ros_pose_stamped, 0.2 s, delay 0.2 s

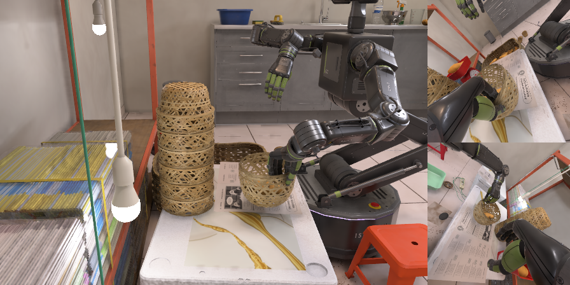R 352 168 711, 18 -4 -98, 37 93 3, 53, tips 15 12 125, 21 81 125, 5 80 125, -12 82 122, -27 83 109. L 395 497 532, 2 -12 -99, -21 97 -12, 0, tips 15 -39 125, 21 -54 126, 4 -51 123, -13 -47 121, -27 -52 109. Camera 670 1418 987, -6 -94 -34, -100 6 0
right_pose: {position: {x: 0.3521, y: 0.1678, z: 0.7110}, orientation: {x: 0.189, y: 0.977, z: -0.003, w: 0.094}}
right_gripper: {position: 0.0531}
right_thumb: {thumb_x: 0.0151, thumb_y: 0.0124, thumb_z: 0.1246}
right_index: {index_x: 0.0210, index_y: 0.0806, index_z: 0.1254}
right_middle: {middle_x: 0.0045, middle_y: 0.0804, middle_z: 0.1253}
right_ring: {ring_x: -0.0122, ring_y: 0.0817, ring_z: 0.1220}
right_little: {little_x: -0.0273, little_y: 0.0832, little_z: 0.1093}
left_pose: {position: {x: 0.3947, y: 0.4966, z: 0.5322}, orientation: {x: -0.104, y: 0.993, z: -0.062, w: 0.001}}
left_gripper: {position: 0.0000}
left_thumb: {thumb_x: 0.0151, thumb_y: -0.0392, thumb_z: 0.1247}
left_index: {index_x: 0.0206, index_y: -0.0538, index_z: 0.1265}
left_middle: {middle_x: 0.0038, middle_y: -0.0509, middle_z: 0.1233}
left_ring: {ring_x: -0.0128, ring_y: -0.0468, ring_z: 0.1212}
left_little: {little_x: -0.0272, little_y: -0.0517, little_z: 0.1087}

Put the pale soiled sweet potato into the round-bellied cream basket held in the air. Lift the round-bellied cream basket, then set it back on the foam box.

right_pose: {position: {x: 0.3521, y: 0.1676, z: 0.7108}, orientation: {x: 0.188, y: 0.978, z: -0.004, w: 0.094}}
right_gripper: {position: 0.0536}
right_thumb: {thumb_x: 0.0154, thumb_y: 0.0122, thumb_z: 0.1247}
right_index: {index_x: 0.0210, index_y: 0.0802, index_z: 0.1254}
right_ring: {ring_x: -0.0122, ring_y: 0.0819, ring_z: 0.1219}
right_little: {little_x: -0.0274, little_y: 0.0837, little_z: 0.1093}
left_pose: {position: {x: 0.3990, y: 0.5146, z: 0.5026}, orientation: {x: -0.113, y: 0.992, z: -0.060, w: 0.003}}
left_thumb: {thumb_x: 0.0121, thumb_y: -0.0752, thumb_z: 0.1057}
left_index: {index_x: 0.0189, index_y: -0.0277, index_z: 0.1135}
left_middle: {middle_x: 0.0041, middle_y: -0.0450, middle_z: 0.1200}
left_ring: {ring_x: -0.0117, ring_y: -0.0428, ring_z: 0.1190}
left_little: {little_x: -0.0282, little_y: -0.0507, little_z: 0.1087}
